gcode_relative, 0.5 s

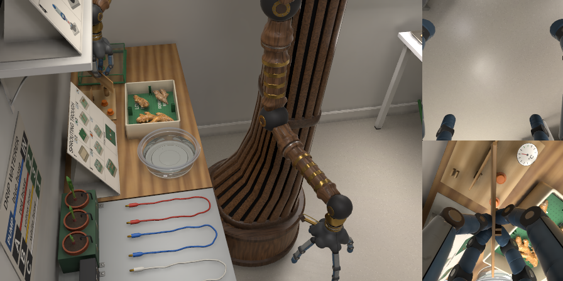R 697 -227 996, 5 1 -100, -97 25 -4, 7, tips 0 -11 175, 16 -2 178, -2 16 178, -10 -2 174. L -43 679 715, 0 0 -100, 0 -100 0, 195, tips 0 110 179, 110 0 179, 0 -110 179, -110 0 179. Base. Camera 586 1460 2138, -17 -71 -69, -98 21 2

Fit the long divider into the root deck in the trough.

T1 G91 G1 X-97.0 Y38.9 Z34.4 A-1.2 B0.9 C19.6 S0.0
T1 M100 (index) 0.0 1.0 0.0
T1 M100 (middle) 1.0 0.0 0.0
